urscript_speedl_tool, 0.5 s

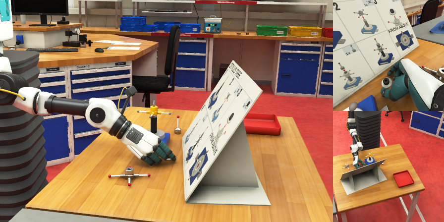R 8 424 1027, 61 67 42, 57 0 -82, 26, tips 15 17 124, 15 74 125, 6 43 74, -10 40 65, -21 39 59. Base. Camera 437, 0 28 96, 100 -2 0

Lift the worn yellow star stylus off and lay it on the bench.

speedl(in_tool([0.071, -0.006, -0.061, -0.01, 0.01, -0.01]), a=5)
rq_move(195)
set_thumb([0.000, -0.002, 0.002])
set_index([0.000, 0.003, 0.002])
set_middle([0.000, 0.001, -0.001])
set_ring([0.000, 0.001, -0.001])
set_little([-0.001, -0.001, -0.001])
set_base([0.000, 0.000, 0.000])
